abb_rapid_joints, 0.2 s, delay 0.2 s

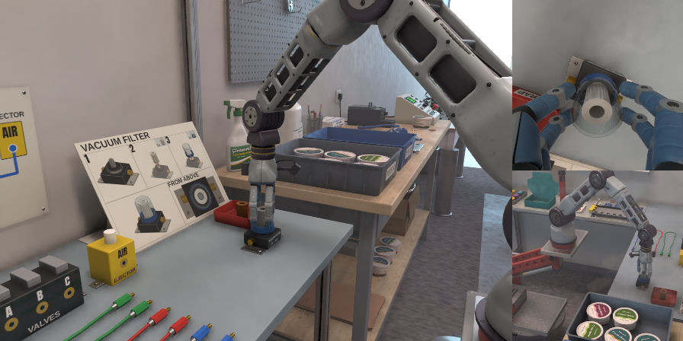R joints 21 40 94 0 46 -135, 836 -212 79, 1 0 -100, -41 91 0, 52, tips 19 -34 147, 18 34 146, -18 34 146, -18 -34 146. Torso joints 432. Camera 387 584 451, 49 -83 -27, -86 -50 -1
MoveAbsJ [20.8,39.7,94.1,0.3,45.8,-135.4], vmax, fine, tool0;
g_MoveTo 52.2;
Set_thumb [18.9,-34.0,146.7];
Set_index [18.4,34.2,146.2];
Set_middle [-18.4,34.4,146.1];
Set_ring [-18.4,-34.0,146.1];
Set_torso [431.5];

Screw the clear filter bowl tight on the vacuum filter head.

MoveAbsJ [20.7,39.6,94.2,0.2,45.6,-167.4], vmax, fine, tool0;
g_MoveTo 52.1;
Set_thumb [18.9,-34.0,146.8];
Set_index [18.4,34.2,146.3];
Set_middle [-18.4,34.7,146.2];
Set_ring [-18.4,-33.4,145.9];
